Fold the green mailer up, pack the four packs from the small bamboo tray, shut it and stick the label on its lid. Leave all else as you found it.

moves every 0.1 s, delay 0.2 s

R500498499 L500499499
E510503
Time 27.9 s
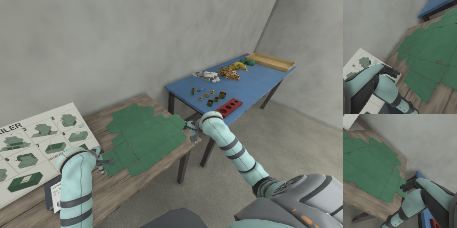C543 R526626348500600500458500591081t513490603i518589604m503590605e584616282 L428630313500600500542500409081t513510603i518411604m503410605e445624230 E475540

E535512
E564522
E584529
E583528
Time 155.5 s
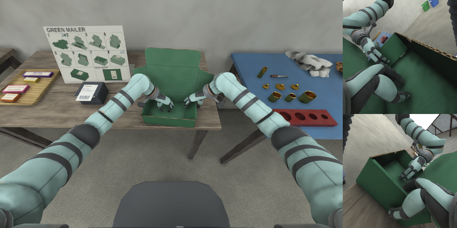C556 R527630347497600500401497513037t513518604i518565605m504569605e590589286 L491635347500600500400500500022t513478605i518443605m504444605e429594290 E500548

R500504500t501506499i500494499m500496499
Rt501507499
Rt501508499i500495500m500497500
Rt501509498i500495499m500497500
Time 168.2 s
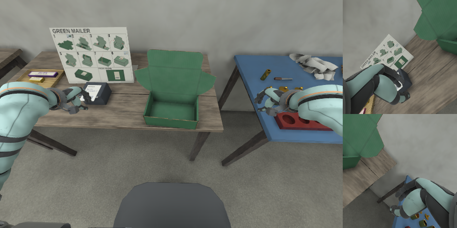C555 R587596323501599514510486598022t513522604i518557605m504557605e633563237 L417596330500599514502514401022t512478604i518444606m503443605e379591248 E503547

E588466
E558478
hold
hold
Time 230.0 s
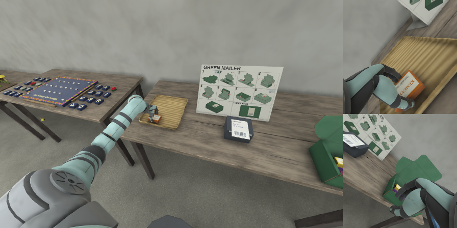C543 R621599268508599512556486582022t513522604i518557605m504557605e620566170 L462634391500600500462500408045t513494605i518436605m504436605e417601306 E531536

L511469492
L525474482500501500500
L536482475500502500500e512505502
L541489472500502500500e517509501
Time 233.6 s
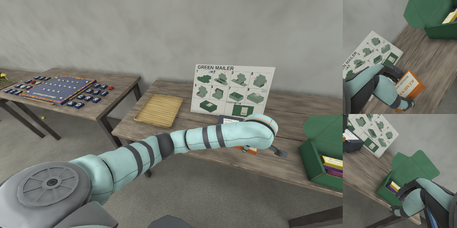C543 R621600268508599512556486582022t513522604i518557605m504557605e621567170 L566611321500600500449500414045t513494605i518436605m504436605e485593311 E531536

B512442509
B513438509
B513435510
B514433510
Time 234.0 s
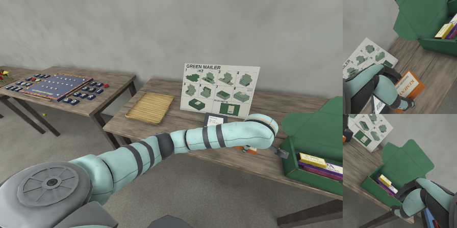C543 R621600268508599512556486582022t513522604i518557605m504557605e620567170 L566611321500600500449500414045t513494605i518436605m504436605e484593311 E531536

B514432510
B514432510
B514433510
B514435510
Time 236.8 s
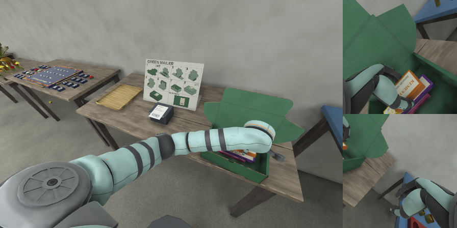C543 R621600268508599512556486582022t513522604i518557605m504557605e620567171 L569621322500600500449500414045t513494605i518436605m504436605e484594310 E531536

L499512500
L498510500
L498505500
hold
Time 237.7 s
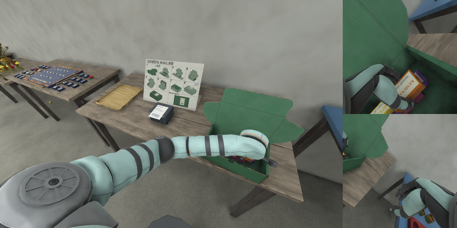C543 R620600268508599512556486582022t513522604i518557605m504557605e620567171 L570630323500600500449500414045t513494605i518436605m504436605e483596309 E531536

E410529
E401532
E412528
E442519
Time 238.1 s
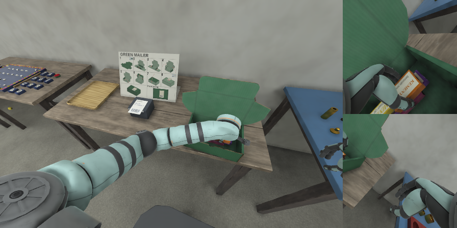C548 R609598294505599513536486592022t513522604i518557605m504557605e629565199 L547628337500600500469500405045t513494605i518436605m504436605e466594304 E518540

hold
hold
hold
hold
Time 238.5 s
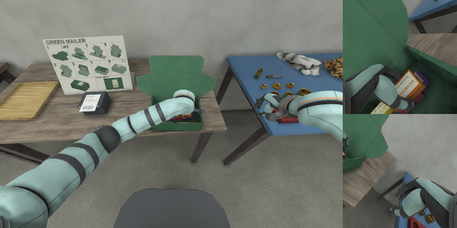C554 R584596325501599514507486599022t513522604i518557605m504557605e632563241 L512626348500600500499500400045t513494605i518436605m504436605e445592292 E501546

hold
hold
R496497504500500503500t500498500i500502500m500502500 Lt500491500i499506499
R492495510499499506500 Lt500497500i500502500m500501500
R490495512499499506500t500498500 L500493499t500501500i500499500m500499500
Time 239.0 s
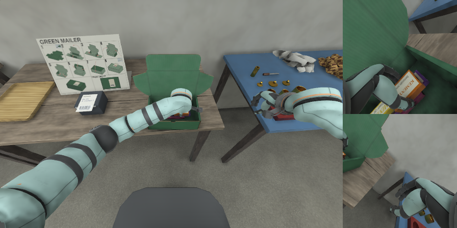C554 R582596327500599514506486599022t513522604i518557605m504557605e632563243 L511626348500600500500500400045t513494605i518436605m504436605e444592291 E500546

R490495513499499507500 L500486499t500501500e501494504
R490495512499499507500 L499482499t500502500i500498500m500498500e501493505
R491494511500499506500 L499479498t500502500i500498500m500497500e502494504
R491495511500499507500 L499473495t500505500i500494500m500494500e503495504
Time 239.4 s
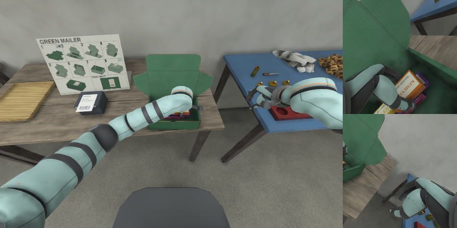C554 R578595333489599512506489599026t513520604i518559605m504559605e630565248 L511623348500600500500500400049t513496605i518434606m504434605e444591292 E500546

R491495512499499507500 L497467491t500506500i500489500m500489500e497490507
R490495512499499507500 L485467489500499497500t500503500e482489508
R490494512499499507500 L471468488500499495500t500499500e470496503
R490495512499499506500 L459473489500500493500e462503496
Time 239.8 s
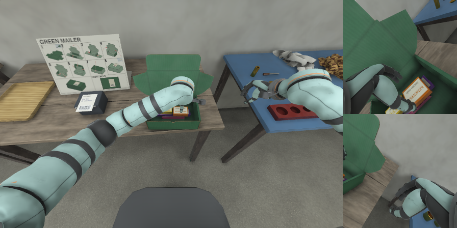C554 R574593338479597510505491599026t513520604i518559605m504559605e628568253 L510611346501600500500500400062t513501605i518426606m503426606e443588294 E500546

R490495511500499506500 L453478492500500492500
R490495511500499507500 L451481492500500491500
R491495512499499507500 L451481492499500491500
R491495512499499506500 L451481493499500492500
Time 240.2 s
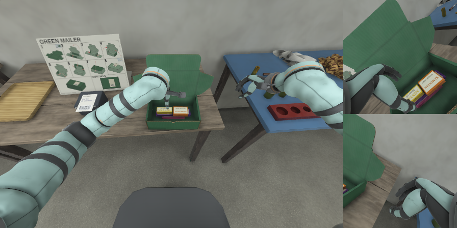C554 R570591344469595508505493600026t513520604i518559605m504559605e625571258 L493600342513599501501501400064t513499605i518423606m503423606e427588293 E500546

R491495512500499506500 L451481493500500492500
R491495512500499507500 L450481492500500491500
R491495511499499507500 L450482492499500491500
R491495511499499506500 L451482493499500491500e467498472
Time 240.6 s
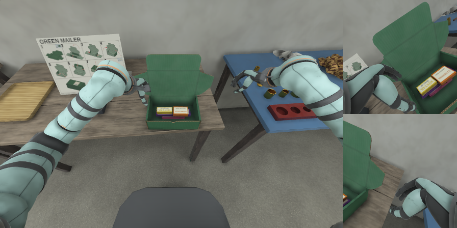C554 R566590350459591506504495600026t513520604i518559605m504559605e622573263 L472592339526597501500501400064t513499605i518423606m503423605e407589285 E500546

R491495512499499506500 L452483495500500491500e473501471
R491496512499499507500 L452491502500500490500e480506472
R491496512500499507500 L454500512500500489500e490512477
R491496512500499507500 L463509525500499488500e505516488
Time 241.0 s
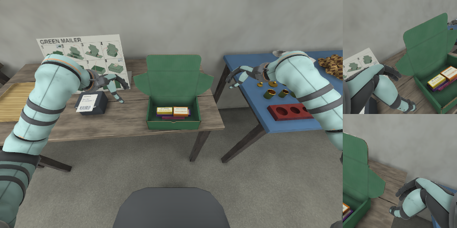C554 R562588356450586503502497600026t513520604i518559605m504559605e618575268 L451585337540592500500500400064t513499605i518423606m503423605e392588272 E500546

R491495513499500507500 L476515535500499487500e517516502
R492496512499499506500 L497509540500500489500e524509518
R492496512499499506500 L516499541501500491500
R492496512499499507500 L527491540501499492500
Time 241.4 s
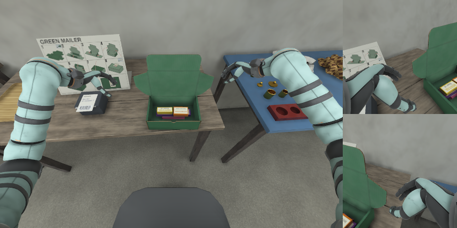C554 R558587362441581501501499600026t513520604i518559605m504559605e614577273 L438589349557582500500500400064t513499605i518423606m503423605e393594266 E500546

R493496510500499507500 L530489535500499492500
R496496505500500504500 L520492520
L508496506
hold
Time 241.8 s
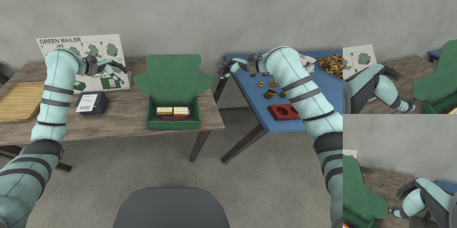C554 R554586366433575499499500600026t513520604i518559605m504559605e609578277 L448586365567574499500499400064t513499605i518423606m503423605e403592279 E500546

R499498498 L501498498501500500500
hold
R499501499 L502500499t499497500i500502500m500503500
R492508498 L509508499500500499500t499492500i500507500m500508500
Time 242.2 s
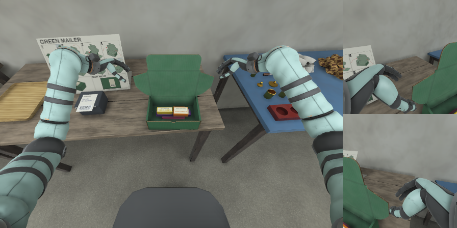C554 R554585367433574499499500600026t513520604i518559605m504559605e609578278 L449586366567574500500500400064t513499605i518423606m503423605e405592281 E500546

R485516496500501501500 L516516498t500488500i500511500m500512500
R484516497 L516516498t500489500i500511500m500512500
R486513498 L514513498t500489500i500511500m500512500
R489511498 L511511498t500491500i500505500m500506500
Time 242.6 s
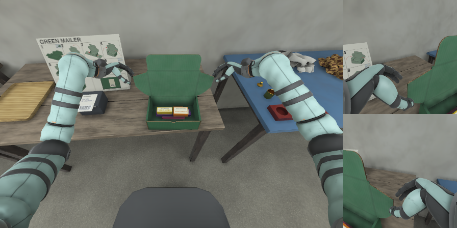C554 R549591366433574500500501600026t513520604i518559605m504559605e608580278 L453591366568574500500500400047t513491605i518431606m504431606e407594280 E500546

R491508498 L509508499t500497500i500506500m500505500e510507500
R495503498 L505504499t500497500
R498500499 Lt500497499i500504499m500503499
Lt501486497i499510498m500505498
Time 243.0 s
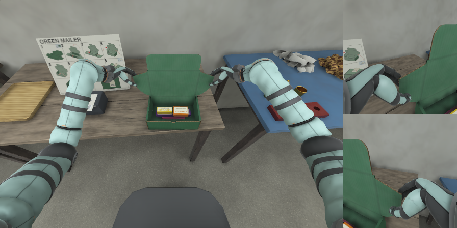C554 R545595366433574500500500600026t513520604i518559605m504559605e605584278 L458595366568574500500500400030t513482605i518438606m504440606e411598279 E500546

Lt500499500i499500500m500500499
Li500498501m500499501
hold
hold
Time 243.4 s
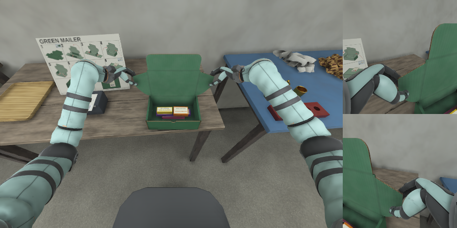C554 R545595366433574500500500600026t513520604i518559605m504559605e605584278 L458596366568574500500500400019t513476604i517445605m504443604e411598278 E500546

R500499498
hold
hold
R500498499
hold
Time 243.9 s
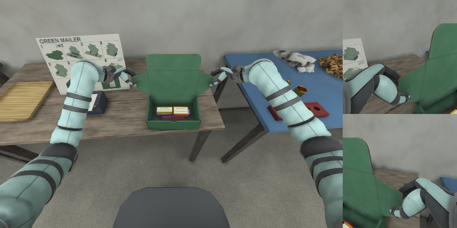C554 R545596365433574500500500600026t513520604i518559605m504559605e605584277 L458596366568574500500500400026t513480604i518442606m504442606e411598278 E500546

Rt500505500i500495500m500495500 Lt500495500i500507500m500506500
hold
Rt500505500i500495500m500495500 Lt500495500i500507499m500506499
Rt500504500i500494500m500495500 Lt500495500i500507499m500506499
Rt500504500i500495500m500495500 Lt500496500i500506500m500506500
Rt500504500i500494500m500495500 Lt500496500m500505500
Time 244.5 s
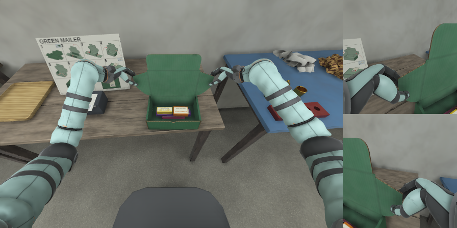C554 R545596365433574500500500600017t513525604i518554605m504554605e605584277 L458596366568574500500500400015t513476605i518448606m504447606e411598278 E500546

Rt500504500i500494500m500494500 Lt500495500i500505500m500505500
Rt500504500i500494500m500494500 Lt500495500i500506500m500505500
Rt500504500i500494500m500494500 Lt500495500m500505500
Rt500504500 Li500502500
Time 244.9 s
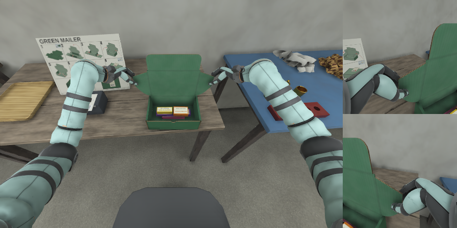C554 R545596365433574500500500600007t513529604i518548606m504548606e605584277 L458596366568574500500500400005t513471605i518454606m504453605e411598278 E500546

Rt500501499m500499499 Lt500495498i500503499m500501499
Rt500505498i499496498m500498498 Lt501491496i499506497m500501498
Rt501509496i499493497m500497498 Lt501488495i499508496m500503497
Rt501512496i499493497 Li499507497
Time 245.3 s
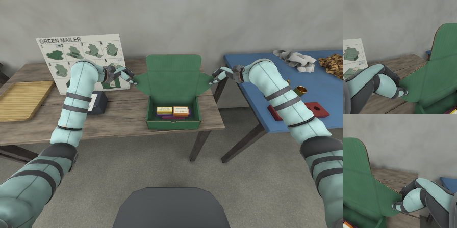C554 R545595365433574500500500600001t513531605i518544606m504544606e605584277 L458595366568574500500500400000t513469605i518456606m503456606e411598279 E500546

Rt501511496
Rm500497498
Li499508497
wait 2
R500498496500506500500 L499499496500494499500
R500498493501513501500 L499499493500487499500
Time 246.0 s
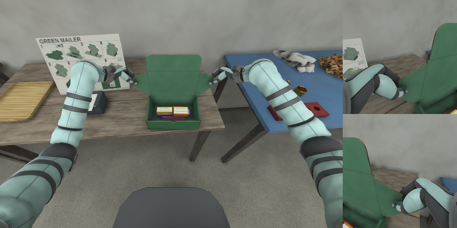C554 R545596365433574500500500600000t513532604i518543605m503544605e605584277 L458596366568574500500500400000t513468604i517457605m503456605e411598278 E500546

R500498490501517502500e501512489 L500498490501483498500
R499499489500518503500 L501498489501482497500
R497499488501518503500 L502499488500482497500
R496499487501517503500 L503500487501482497500
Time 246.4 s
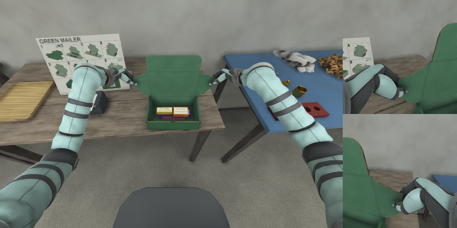C554 R545596364432573512517500599000t513532604i518543605m503545605e606587274 L458596364568572512517500401000t513468604i517457605m503455605e412602274 E500546

R494499487501516503500 L506500487502484497500
R492500487502516504500t503509497m501494497 L508500487501485497500
R490500487502515504500 L509500487501485496500t503491497i500507497m501506497
R488500487501514503500 L511500488502486496500
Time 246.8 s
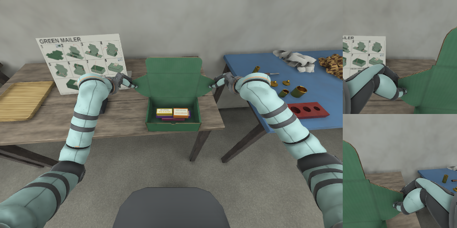C554 R544596359435570531542500591000t511533603i518543605m503546606e604594269 L459596359565569532543501410000t511467604i517457605m503454605e417609268 E500546

R487500489502514503500 L513500489502486497500
R486500490502514503500t504507498i499491496m500494498 L514500490502486497500e523508492
R486501491502513503500 L514501492503487497500e513504494
R485501493502512503500 L514501493503488497500t502491497i499510496m500503499e507502497
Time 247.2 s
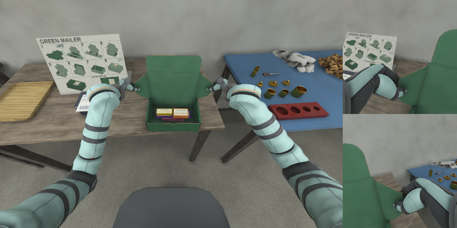C554 R541595355441565548562499578000t512534603i518545606m504545605e597602267 L462596355559565548563500422000t512467604i518456606m504456605e427615263 E500546

R484501494503512503500t502509497m500498499 L514501494502489498500e507501500
R484501495503512502500 L515501495503489498500e509500502
R484501495503511502500 L516500496503488497500e510500503
R483501496503511502500 L516500497503489498500e511498506
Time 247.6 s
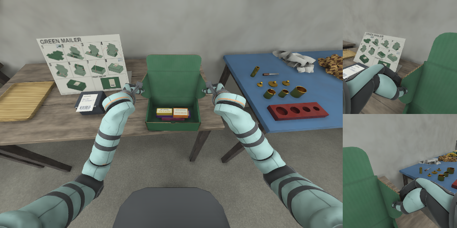C554 R536596352449560562577500564000t513532604i518545606m504542604e585610266 L467596352551560562577500436000t514468604i519455606m504457604e431617261 E500546

R483500498502507501500 L516500498502493499500m500500501e508497507
R484500499501503501500 L514500498502497499500e504498506
R489506495504500503500 L509505495504500498500e495501496
R494512490507499504500t498510497m500498500 L505511490507501496500e485505486
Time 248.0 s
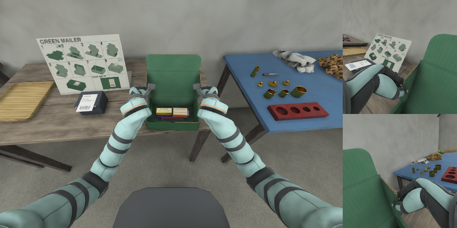C554 R531596351458556571586500551000t515532604i518546606m503543604e573614265 L472596351542556572586500449000t515469604i519455606m504458604e435616262 E500546

R496517488508498505500e513508478 L504516488508502495500
R497520490509497506500e509510473 L503520490509502495500t497489496i497513495m500502499e484508478
R498523493509498506500e507509472 L502522493509502494500e490508474
R499525496508498506500e506508473 L500524495508503494500e492507473
